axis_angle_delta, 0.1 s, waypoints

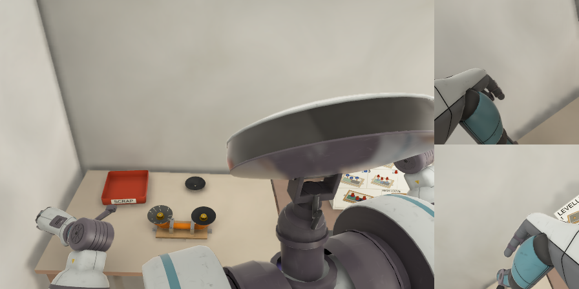R 533 -415 432, 56 78 -28, 78 -61 -14, 15, tips 22 33 153, 23 83 155, 8 54 93. L 622 455 192, 46 20 -86, -50 -74 -44, 72, tips 21 5 153, 22 -121 154, 8 -54 93. Base. Camera -144 243 980, 77 -30 -57, -34 -94 4

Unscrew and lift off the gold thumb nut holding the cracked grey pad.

right position: 0.1 3.2 2.0; rotation: 0.93 -0.08 0.35 13.7; gripper: 1.5; thumb: 0.0 0.0 0.0; index: 0.0 0.0 0.0; middle: 0.0 0.0 0.0
left position: -0.1 -0.1 0.0; rotation: -0.82 -0.50 -0.27 0.4; thumb: 0.0 -0.1 0.0; index: 0.0 0.0 0.0; middle: 0.0 0.0 0.0
base: 0.0 0.0 0.0
